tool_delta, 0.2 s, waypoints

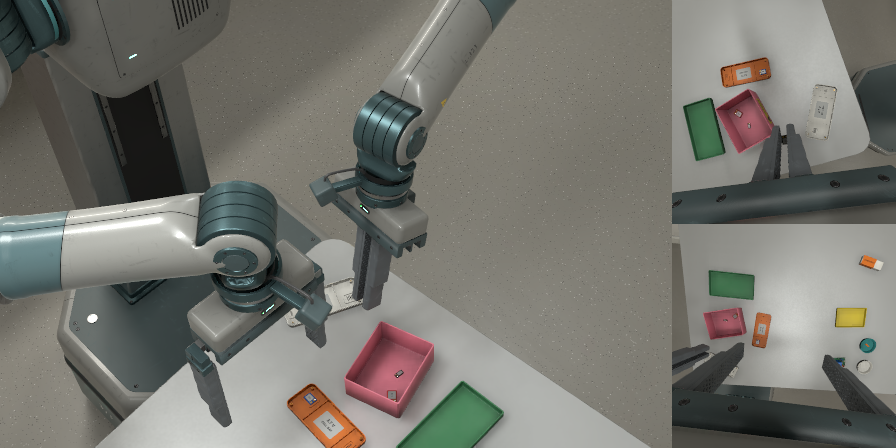R -142 1057 630, 0 100 0, -73 0 -69, 128. L -37 1202 830, -15 96 -22, -62 8 78, 10. Camera 1278, -5 78 62, 100 6 0

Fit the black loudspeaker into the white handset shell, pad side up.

R500500500500500500500 L499543501499507522498
